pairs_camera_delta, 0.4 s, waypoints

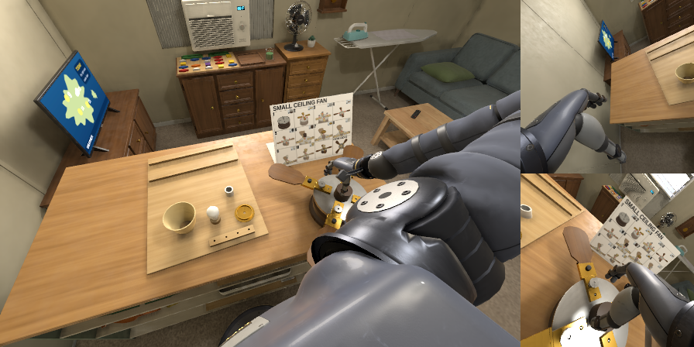R 269 31 719, 0 64 77, -31 -73 61, 81, tips 15 -1 124, 23 95 126, 6 94 126, -10 41 66, -21 40 59. L -465 205 191, 0 64 77, 64 59 -49, 96, tips 15 12 123, 21 -106 124, 4 -106 125, -13 -107 122, -28 -104 102. Base. Head -40 50. Camera 762, 0 -64 -77

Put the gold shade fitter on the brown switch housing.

R: position x=-46 y=+13 z=-2 rotation rx=-0.1 ry=-22.6 rz=-26.9 grip=-1 thumb thumb_x=+0 thumb_y=+0 thumb_z=+0 index index_x=+0 index_y=+0 index_z=+0 middle middle_x=+0 middle_y=+0 middle_z=+0 ring ring_x=+0 ring_y=+0 ring_z=-1 little little_x=-1 little_y=+0 little_z=+0 | L: position x=+0 y=+0 z=+0 | base forward=+0 left=+0 turn_left=+0.0 | head pan=+0.1 tilt=+0.0
